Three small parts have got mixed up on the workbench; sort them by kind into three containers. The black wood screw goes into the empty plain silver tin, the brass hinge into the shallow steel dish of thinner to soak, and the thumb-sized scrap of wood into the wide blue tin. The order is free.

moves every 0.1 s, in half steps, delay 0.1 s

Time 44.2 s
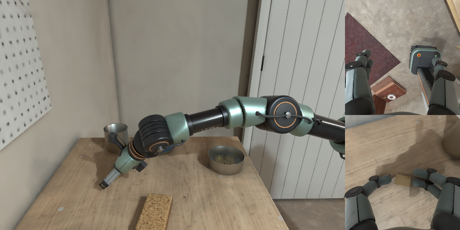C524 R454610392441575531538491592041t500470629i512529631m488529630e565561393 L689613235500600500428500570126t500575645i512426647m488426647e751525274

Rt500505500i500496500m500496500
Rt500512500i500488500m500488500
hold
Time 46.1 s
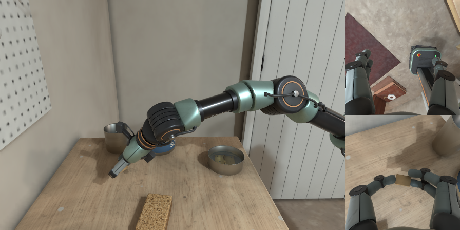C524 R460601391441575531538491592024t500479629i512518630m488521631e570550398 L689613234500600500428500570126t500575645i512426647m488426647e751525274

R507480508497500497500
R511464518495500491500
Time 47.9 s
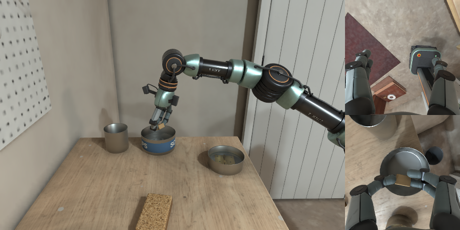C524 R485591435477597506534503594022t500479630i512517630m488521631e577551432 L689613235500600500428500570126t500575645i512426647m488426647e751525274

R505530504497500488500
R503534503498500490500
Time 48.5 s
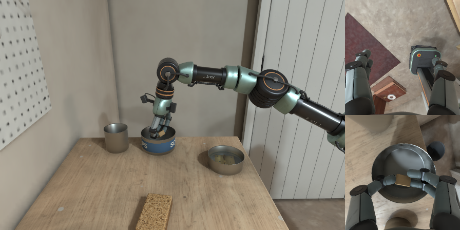C524 R485599436484599504534502594023t500479630i512517630m488521631e573555429 L689613235500600500428500570126t500575645i512426647m488426647e751525274

hold
Rm500497498
R502496501t500501500m500499500
Rt500499500i500501500m500501500
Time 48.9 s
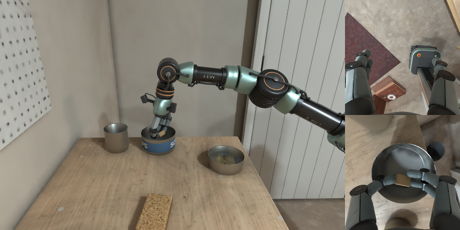C524 R485599436483599504534502594023t500479630i512517630m488521631e573555429 L689613235500600500428500570126t500575645i512426647m488426647e751525274

Rt500498500i500502500m500502500
Rt500496500i500504500m500503500
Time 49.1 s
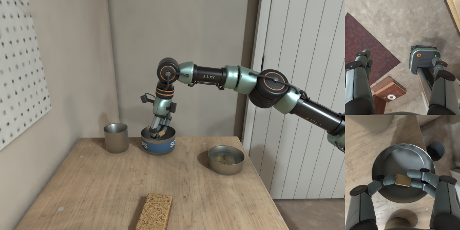C524 R485599436483599504534502594023t500479630i512517630m488522631e573555429 L689613235500600500428500570126t500575645i512426647m488426647e751525274

Rt500495500i500505500m500504500
Ri500506500m500503500
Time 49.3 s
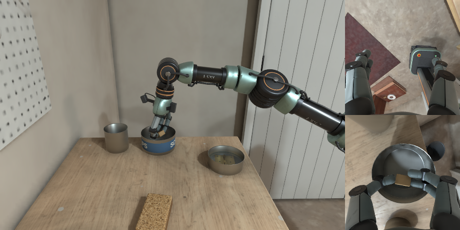C524 R485599436483599504534502594026t500477630i512518630m488523631e573555429 L689613235500600500428500570126t500575645i512426647m488426647e751525274

Rt500498500m500501500
Ri500503501
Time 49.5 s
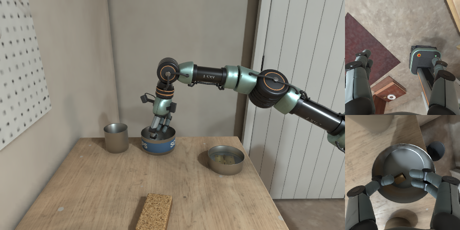C524 R485599436483599504534502594032t500474630i512522630m488525631e573555429 L689613235500600500428500570126t500575645i512426647m488426647e751525274

hold
R503494499
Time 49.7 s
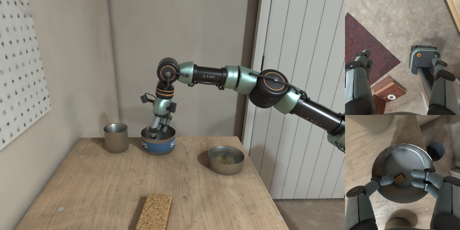C524 R485599436483599504534502594034t500474630i512524630m488526631e573555429 L689613235500600500428500570126t500575645i512426647m488426647e751525274

R504478500502500505500
R506458501502500510500
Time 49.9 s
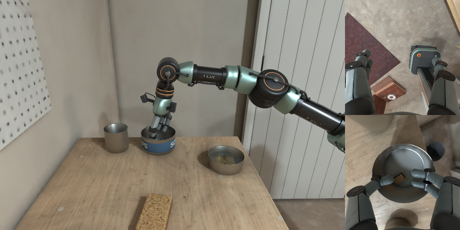C524 R485598436483598504534502594034t500474630i512525631m488526631e573555428 L689613235500600500428500570126t500575645i512426647m488426647e751525274

R517430497500500509500
R532412493502500505500
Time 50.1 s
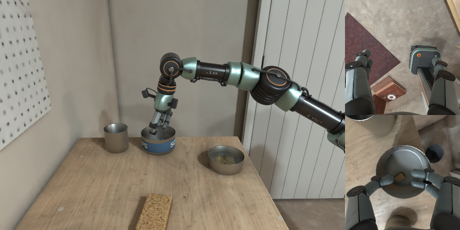C524 R486593436479598505534503594034t500474630i512525631m488525631e575553431 L689613235500600500428500570126t500575645i512426647m488426647e751525274

R556422488501500498500
R573442485497500492500
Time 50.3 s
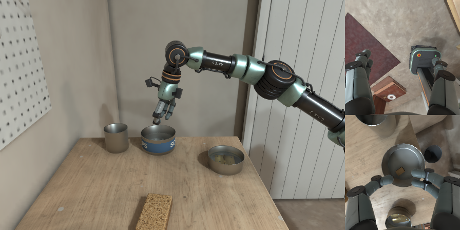C524 R490583435478597505534503594034t500474630i512525631m488525631e578549432 L689613235500600500428500570126t500575645i512426647m488426647e751525274

R566468486497500492500
R549490489499500493500
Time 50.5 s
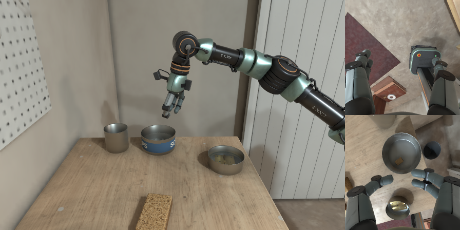C524 R498577433480598504534503594034t500474630i512525631m488525631e583546437 L689613235500600500428500570126t500575645i512426647m488426647e751525274

R527498495
hold
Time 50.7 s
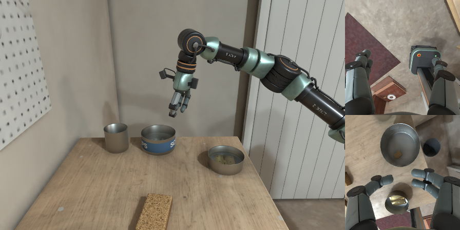C524 R502577432483598504534502594034t500474630i512525631m488525631e586546441 L689613235500600500428500570126t500575645i512426647m488426647e751525274

R503498499
hold
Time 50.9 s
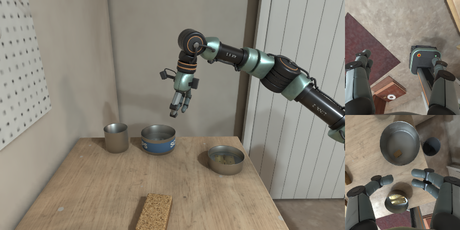C524 R502577432483598504534502594034t500474630i512525631m488525631e586546442 L689613235500600500428500570126t500575645i512426647m488426647e751525274

hold
hold
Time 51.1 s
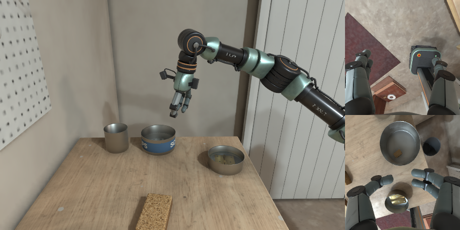C524 R502577432483598504534502594034t500474630i512525631m488525631e586546442 L689613235500600500428500570126t500575645i512426647m488426647e751525274

hold
hold
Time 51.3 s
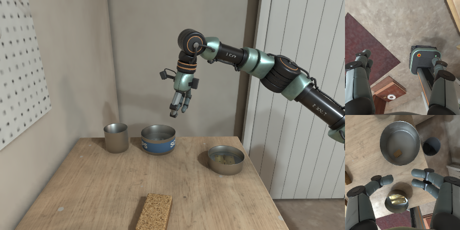C524 R502577432483598504534502594034t500474630i512525631m488525631e586546442 L689613235500600500428500570126t500575645i512426647m488426647e751525274

hold
hold
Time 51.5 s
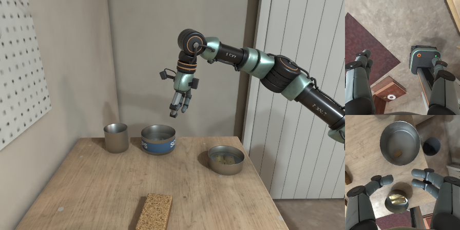C524 R502577432483599504534502594034t500474630i512525631m488525631e586546442 L689613235500600500428500570126t500575645i512426647m488426647e751525274

hold
hold
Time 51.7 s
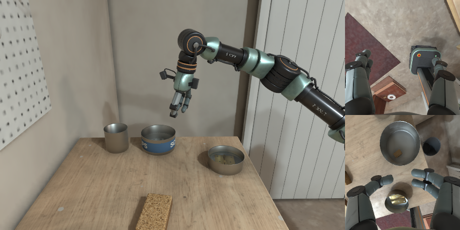C524 R502577432483599504534502594034t500474630i512525631m488525631e586546442 L689613235500600500428500570126t500575645i512426647m488426647e751525274

done
